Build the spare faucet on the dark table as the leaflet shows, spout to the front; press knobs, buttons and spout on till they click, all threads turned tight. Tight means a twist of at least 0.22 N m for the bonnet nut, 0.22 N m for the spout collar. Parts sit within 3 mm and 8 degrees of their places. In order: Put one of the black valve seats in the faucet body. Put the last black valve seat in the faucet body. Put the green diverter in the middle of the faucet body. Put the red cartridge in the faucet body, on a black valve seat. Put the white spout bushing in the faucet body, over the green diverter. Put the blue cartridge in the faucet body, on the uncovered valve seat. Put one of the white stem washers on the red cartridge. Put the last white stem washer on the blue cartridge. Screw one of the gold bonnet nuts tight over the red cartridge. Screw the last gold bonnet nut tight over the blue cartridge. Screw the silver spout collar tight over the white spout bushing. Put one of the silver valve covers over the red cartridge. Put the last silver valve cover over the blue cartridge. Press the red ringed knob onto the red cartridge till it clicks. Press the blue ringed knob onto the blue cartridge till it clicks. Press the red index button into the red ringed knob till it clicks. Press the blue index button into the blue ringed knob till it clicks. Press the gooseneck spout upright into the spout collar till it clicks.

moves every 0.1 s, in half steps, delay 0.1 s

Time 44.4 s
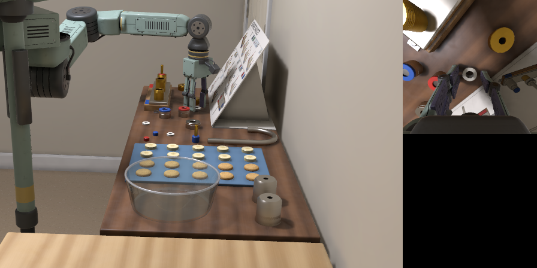C520 R498636707500600500570500571046e408578712

hold
hold
hold
hold
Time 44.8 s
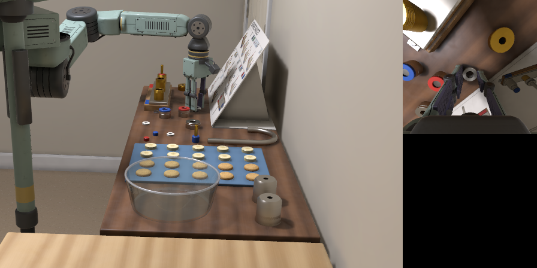C520 R498636707500600500570500571030e408578712

hold
hold
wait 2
R499482502
R497462503
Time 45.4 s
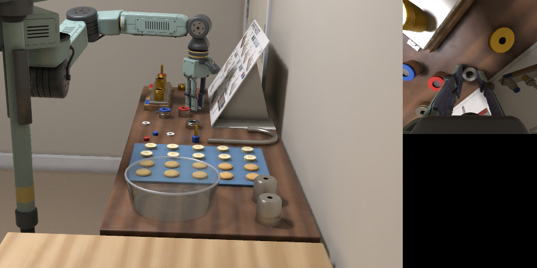C520 R498636707500600500570500571030e408578712

R488444511
R476436521
R458436540
R443442554
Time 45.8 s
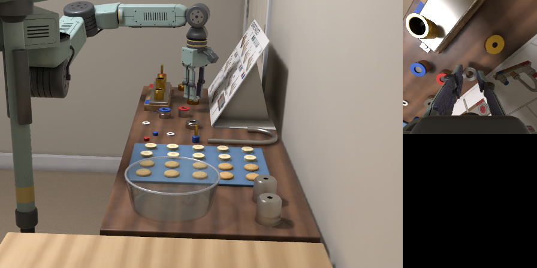C520 R496626709500600500570500571030e405574711

R430456566
R420464576
R417472579
R422478572
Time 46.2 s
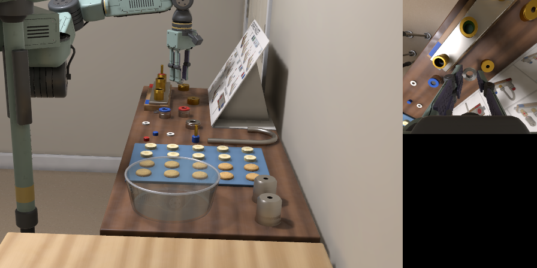C520 R482616722500600500570500571030e393571710

R440490557
R456498542
R475512523
R488518511
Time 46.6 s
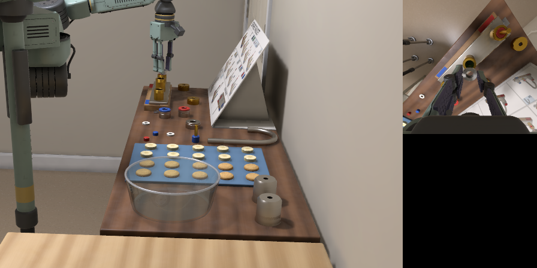C520 R470613734500600500570500571030e384571709

R499514502
hold
hold
R500500500
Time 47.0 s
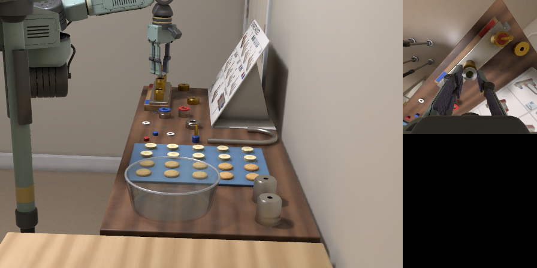C520 R467616736500600500570500571030e383572709

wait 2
R500502500
R500506500
R500510500
R500512500
R500514500
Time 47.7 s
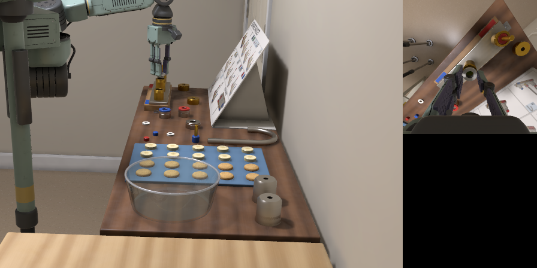C520 R467617736500600500570500571030e383573709

R500514500
R500510500
hold
hold
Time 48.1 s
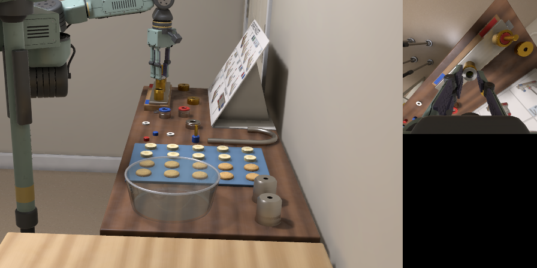C520 R467619736500600500570500571030e382574710

hold
R500500500500500500514
hold
hold
hold
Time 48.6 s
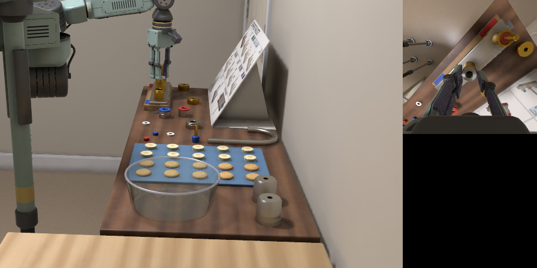C520 R467619736500600500570500571035e382574710

hold
hold
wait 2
R501488496
R503476491500500500491
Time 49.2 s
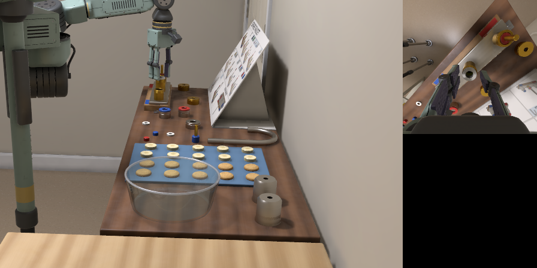C520 R467619736500600500570500571044e382574710

R509474469
R517480445
R528486414
R533492395
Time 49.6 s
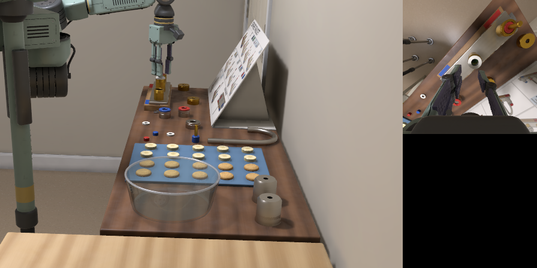C520 R470615728500600501570500571035e383571709

R536496381
R537498377
R539500376
R540500374
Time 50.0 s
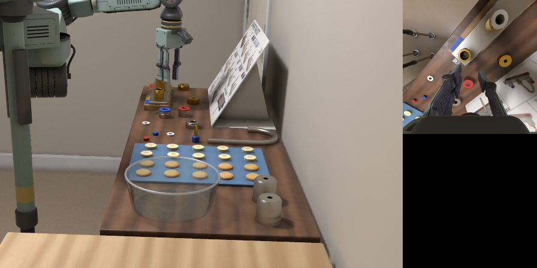C520 R477614703500600501570499571035e387567708

R538498375
R538498374
R540500374e582506501
R540500374e589510500
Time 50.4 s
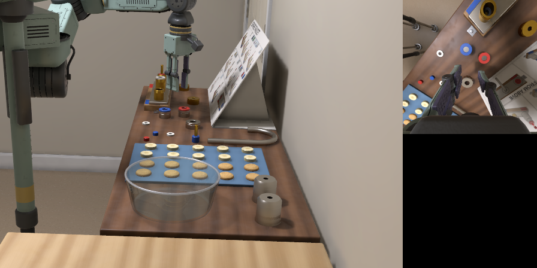C520 R485614678500600501570499571035e398562707

R540500374e593498488
R537500377498500499500e599504484
R536504381e600510480
R534506391
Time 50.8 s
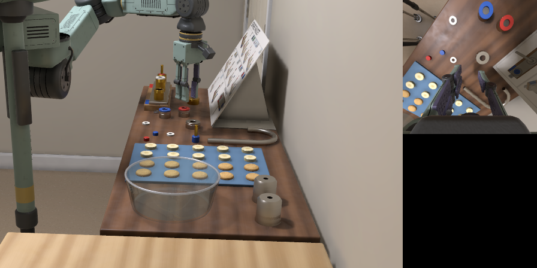C520 R493614652500600501570500571035e418563706

R529510411
R521512435e560510481
R512518466e540530495
R505522487e521536505
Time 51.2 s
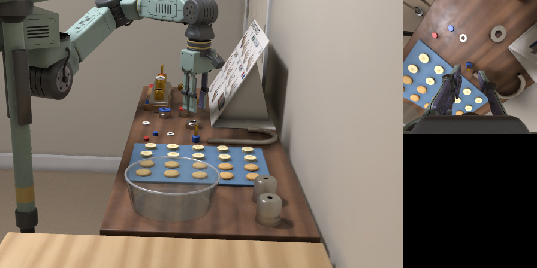C520 R498616636500600501570500571035e434563700

R501516496e509522505
hold
hold
hold
hold
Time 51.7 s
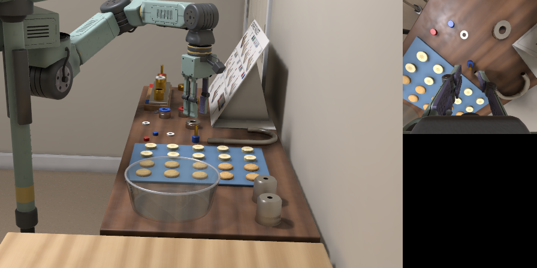C520 R498618635500600500570500571035e437568701

R499514502
R499530502
R500546500
R500552500
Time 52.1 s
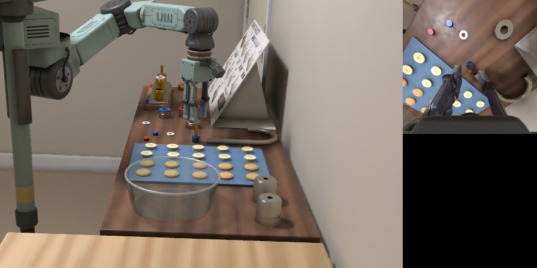C520 R498622635500600500570500571035e437569701

R500554500
R500552500
R500542500
R500526500
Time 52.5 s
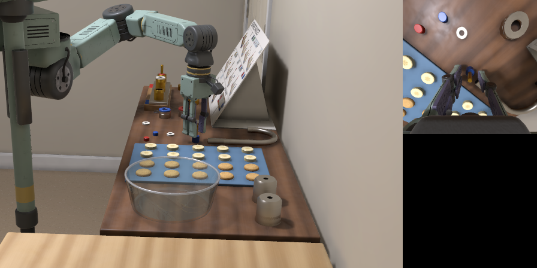C520 R498633635500600500570500571035e438574702

R500512500
hold
hold
R500500500500500500477
hold
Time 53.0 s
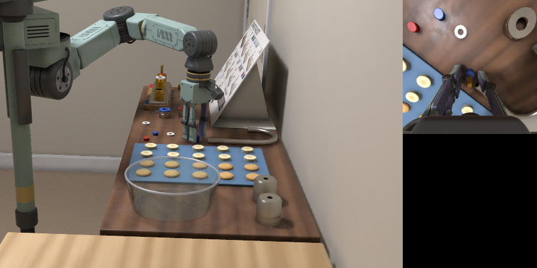C520 R498636635500600500570500571035e438575703

hold
hold
hold
hold
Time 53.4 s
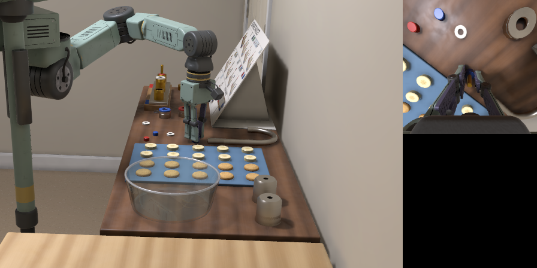C520 R498636635500600500570500571019e438575703

hold
hold
R500500500500500500504
hold
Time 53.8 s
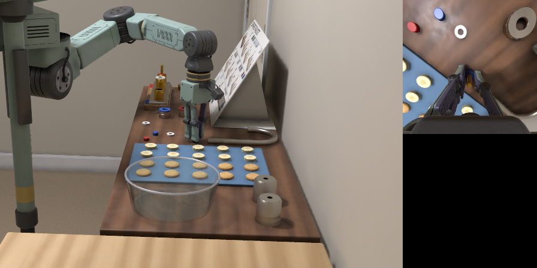C520 R498636635500600500570500571019e438575703

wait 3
R500482500
R499462504
R494446517
R486442533
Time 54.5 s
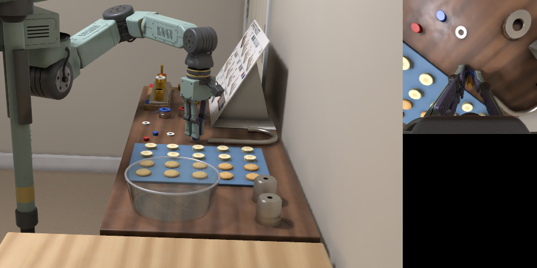C520 R498632635500600500571500571019e438574703

R479446554
R470456572
R461468592
R457480604
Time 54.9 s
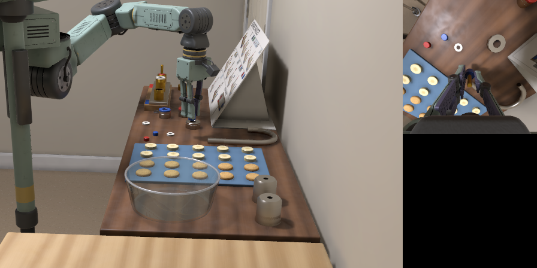C520 R494621645500600500570500571019e427571706

R454486613
R453488615
R453488615e401494505
R452488617e403488498
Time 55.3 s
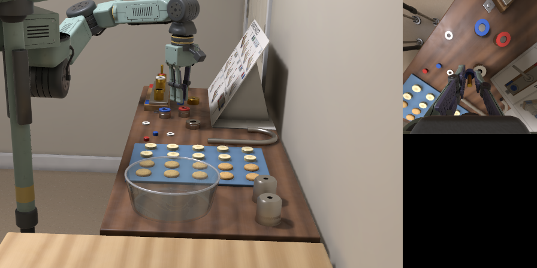C520 R485618668500600499570500571019e407574711

R453488615e414500497
R454490611e423488490
R456492612e431482486
R460494602e445494489
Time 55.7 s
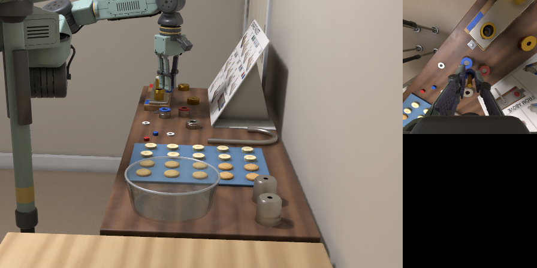C520 R475616691500600499571500571019e389573711

R467502582
R476510562
R486516533
R495518513
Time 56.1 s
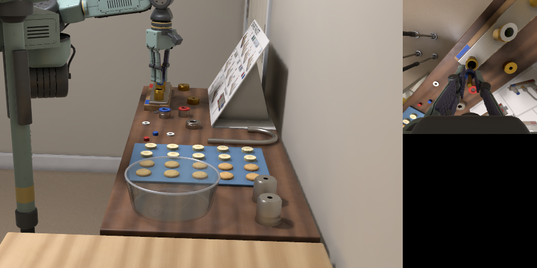C520 R468616709500600499570500571019e380574709

R499514502
hold
hold
hold
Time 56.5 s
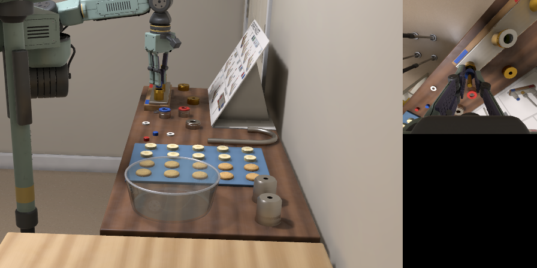C520 R468618711500600500570500571019e379575709

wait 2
R500504500
R500510500
R500514500
R500516500
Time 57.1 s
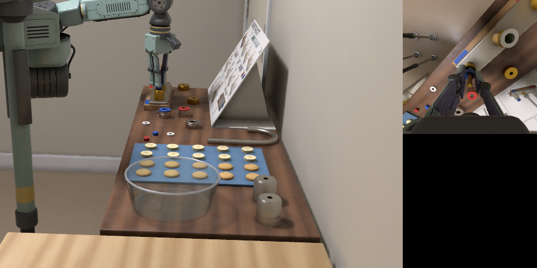C520 R468619711500600500570500571019e379575709

R500516500
hold
R500504500
hold
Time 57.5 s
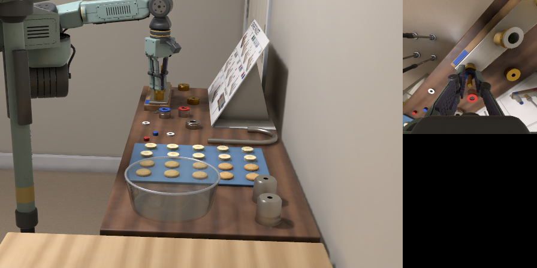C520 R468622711500600500570500571019e379577710

hold
R500500500500500500514
hold
hold
hold
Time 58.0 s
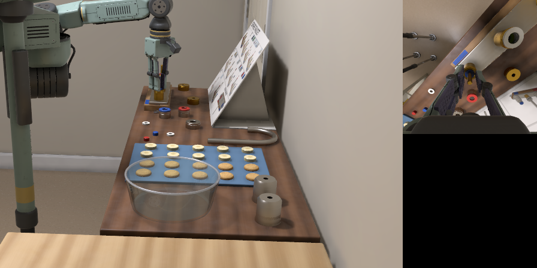C520 R468622711500600500570500571028e379577710

hold
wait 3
R500482500
R500462500
R501442498
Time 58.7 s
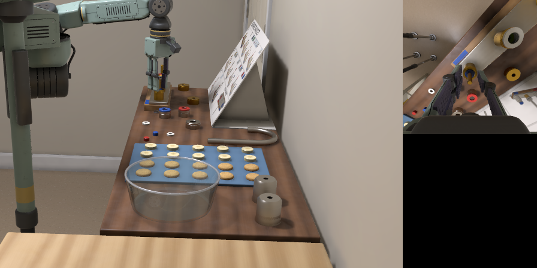C520 R468621711500600500570500571033e379576710

R500436494500500500503
R497448480
R495468460
R490498437
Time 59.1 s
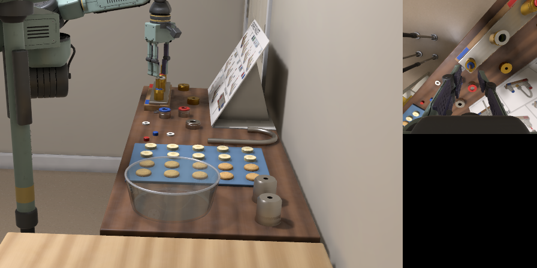C520 R468609709500600500570500571036e380571708

R487518417
R484536401
R484546395
R485556393
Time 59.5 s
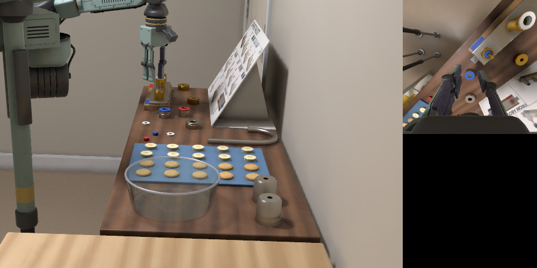C520 R465612693500600501570499571036e378569707

R487558400
R488554419
R491548442
R496540469
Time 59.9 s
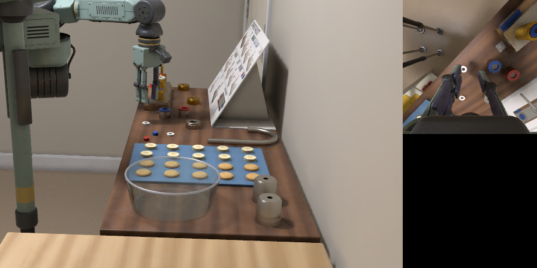C520 R462623673500600501570499571036e379570708

R499532485
R501518496
R500506500
hold
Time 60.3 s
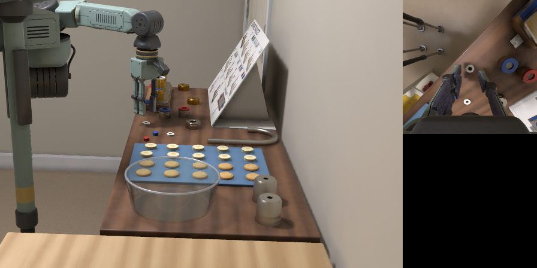C520 R461630668500600500570500571036e381572709

hold
hold
R500510500
R500522500
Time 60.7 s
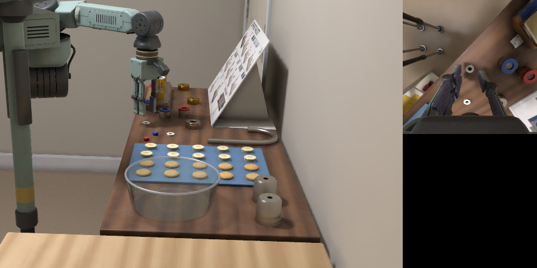C520 R461630669500600500570500571036e380572709

R500532500
R500534500
R500528500
R500520500
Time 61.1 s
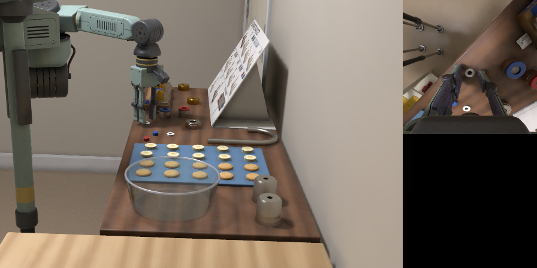C520 R461636669500600500570500571036e381574710

R500510500
hold
hold
R500500500500500500479
hold
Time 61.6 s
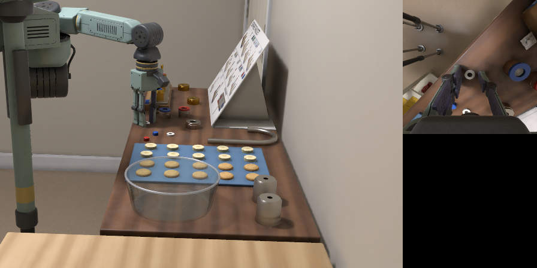C520 R461638669500600500570500571036e381576710

hold
hold
hold
hold
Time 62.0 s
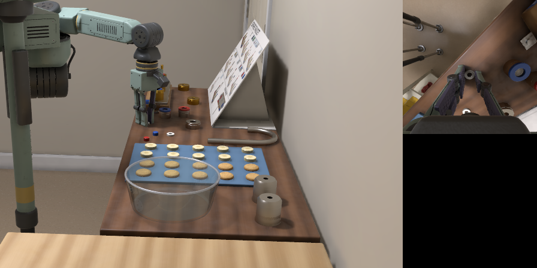C520 R461638669500600500570500571021e381576710

hold
hold
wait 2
R499480502
R498460506
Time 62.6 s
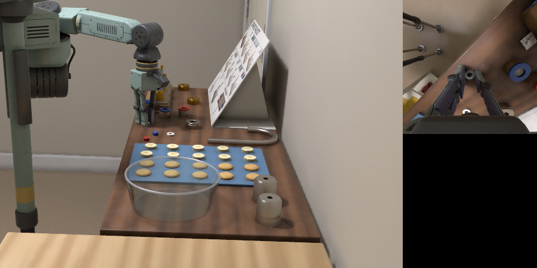C520 R461638669500600500570500571020e381576710

R493444519
R489440537
R483442562
R476452581
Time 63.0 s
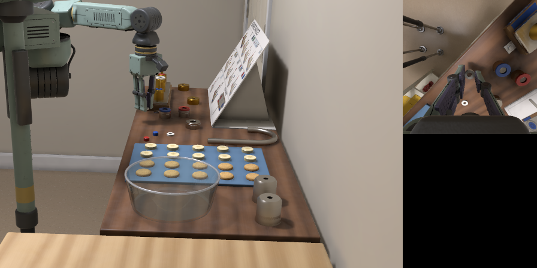C520 R460626674500600500570500571020e377573708

R470462602
R467470618
R471476623e459498483
R476478627e471474479
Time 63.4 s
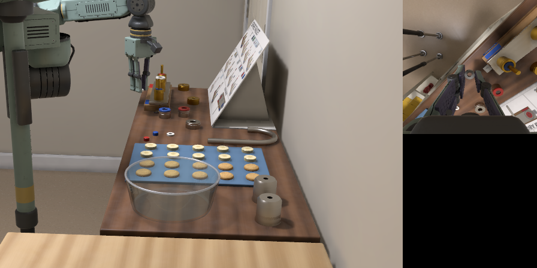C520 R454619695500600499570500571020e366575705

R484478630e489476488
R492480631e510490501
R505480631
R515478631
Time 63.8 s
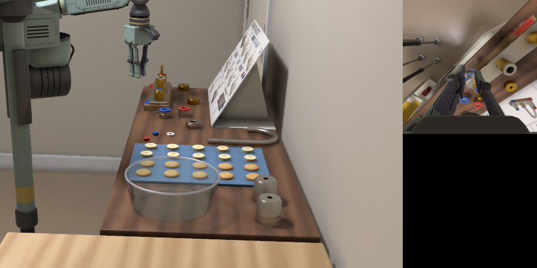C520 R451614722500600499570501571020e364572703

R528478626
R536480627
R538484620
R537488611
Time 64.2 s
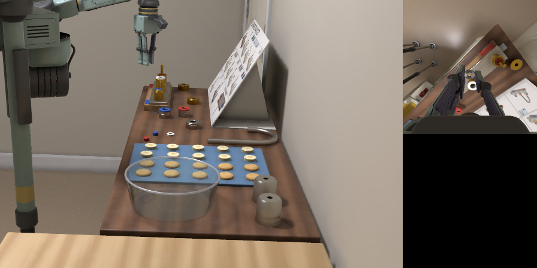C520 R456610748500600498570501571020e376572708

R531494592
R525502568
R517512542
R510520519
